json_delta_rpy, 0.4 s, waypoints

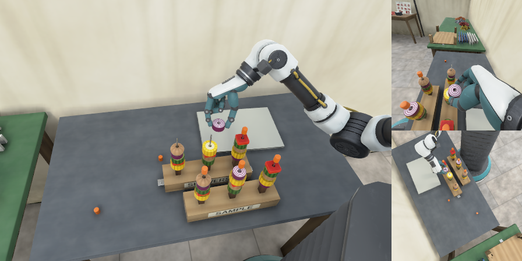R 488 -198 259, -20 48 -86, 92 39 0, 20, tips 15 22 124, 15 70 126, 6 44 65, -10 42 58, -22 41 52. Base. Camera 327 265 791, 29 -58 -76, -87 -48 4

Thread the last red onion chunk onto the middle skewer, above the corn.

{"arm": {"position": {"x": 7.5, "y": 27.2, "z": 4.6}, "rotation": {"roll": 0.0, "pitch": 0.1, "yaw": 2.0}, "grip": 0.04, "thumb": {"thumb_x": 0.1, "thumb_y": 6.9, "thumb_z": -1.1}, "index": {"index_x": 0.8, "index_y": -7.2, "index_z": -1.3}, "middle": {"middle_x": 0.0, "middle_y": 0.1, "middle_z": 0.0}, "ring": {"ring_x": -0.2, "ring_y": 0.3, "ring_z": -0.1}, "little": {"little_x": 0.8, "little_y": -0.8, "little_z": 0.8}}, "base": {"forward": -0.3, "left": -0.4, "turn_left": 0.0}}
